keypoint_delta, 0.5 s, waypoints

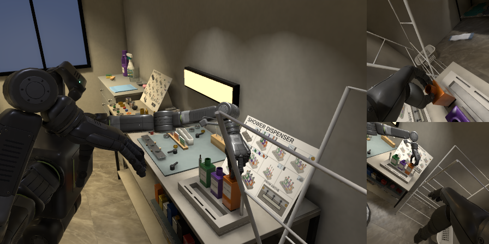R -158 305 481, 0 100 0, 90 0 43, 96, tips 15 -12 123, 21 106 124, 4 106 125, -13 107 122, -28 104 102. L 168 545 858, 0 100 -2, -23 2 97, 18, tips 15 -31 124, 24 -64 125, 6 -63 124, -10 -43 56, -22 -42 51. Base. Camera 736, -1 37 93, 100 2 0

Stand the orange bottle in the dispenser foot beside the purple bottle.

R500500500500500500500500500t500500500 L501500502502499485496500513t502485495i498510497m500507498r500500500l501501500 B500500500
